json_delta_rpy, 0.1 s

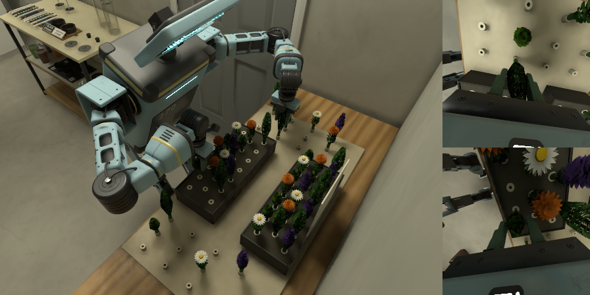R 341 -140 165, -1 -1 -100, 100 1 -1, 41. L 453 281 136, 0 0 -100, 100 0 0, 38. Base. Camera 827 -622 1014, -41 52 -75, 79 61 -1

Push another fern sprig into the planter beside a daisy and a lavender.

{"right": {"position": {"x": -0.3, "y": -0.2, "z": -3.1}, "grip": 0.34}, "left": {"grip": 0.28}}
